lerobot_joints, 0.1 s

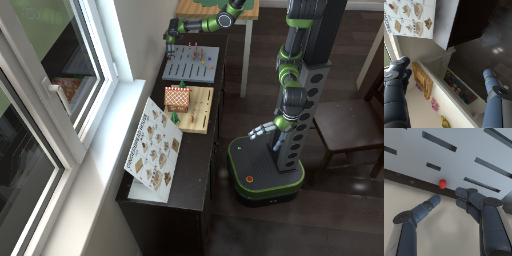R joints 32 21 55 -33 -46 -109, 553 -540 881, 19 4 -98, -14 99 2, 26, tips 0 -22 145, 12 21 146, -12 21 147. L joints 71 -24 137 0 -105 -71, 250 448 1091, 68 10 -73, -74 9 -67, 126, tips 0 75 145, 12 -74 147, -12 -74 147. Torso joints 819. Base. Camera 632 1220 2161, -7 -65 -76, -98 17 -5
{"right_j1.pos": 31.7, "right_j2.pos": 20.9, "right_j3.pos": 54.6, "right_j4.pos": -32.6, "right_j5.pos": -45.8, "right_j6.pos": -108.8, "right_grip.pos": 21, "right_thumb_x.pos": 0.0, "right_thumb_y.pos": -21.9, "right_thumb_z.pos": 144.9, "right_index_x.pos": 11.5, "right_index_y.pos": 21.2, "right_index_z.pos": 146.4, "right_middle_x.pos": -11.5, "right_middle_y.pos": 21.2, "right_middle_z.pos": 146.6, "left_j1.pos": 71.0, "left_j2.pos": -23.9, "left_j3.pos": 136.9, "left_j4.pos": 0.1, "left_j5.pos": -105.2, "left_j6.pos": -71.0, "left_grip.pos": 100, "left_thumb_x.pos": 0.0, "left_thumb_y.pos": 75.1, "left_thumb_z.pos": 145.5, "left_index_x.pos": 11.5, "left_index_y.pos": -74.1, "left_index_z.pos": 146.5, "left_middle_x.pos": -11.5, "left_middle_y.pos": -74.0, "left_middle_z.pos": 146.5, "t1.pos": 818.9, "forward.pos": 0.0, "left.pos": 0.0, "turn_left.pos": 0.0}

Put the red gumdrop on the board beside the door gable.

{"right_j1.pos": 33.5, "right_j2.pos": 23.0, "right_j3.pos": 48.7, "right_j4.pos": -32.8, "right_j5.pos": -39.3, "right_j6.pos": -110.6, "right_grip.pos": 21, "right_thumb_x.pos": 0.0, "right_thumb_y.pos": -21.9, "right_thumb_z.pos": 144.9, "right_index_x.pos": 11.5, "right_index_y.pos": 21.3, "right_index_z.pos": 146.3, "right_middle_x.pos": -11.5, "right_middle_y.pos": 21.2, "right_middle_z.pos": 146.5, "left_j1.pos": 71.0, "left_j2.pos": -23.9, "left_j3.pos": 136.9, "left_j4.pos": 0.1, "left_j5.pos": -105.2, "left_j6.pos": -71.0, "left_grip.pos": 100, "left_thumb_x.pos": 0.0, "left_thumb_y.pos": 75.2, "left_thumb_z.pos": 145.4, "left_index_x.pos": 11.5, "left_index_y.pos": -74.1, "left_index_z.pos": 146.5, "left_middle_x.pos": -11.5, "left_middle_y.pos": -74.1, "left_middle_z.pos": 146.5, "t1.pos": 818.8, "forward.pos": 0.0, "left.pos": 0.0, "turn_left.pos": 0.0}
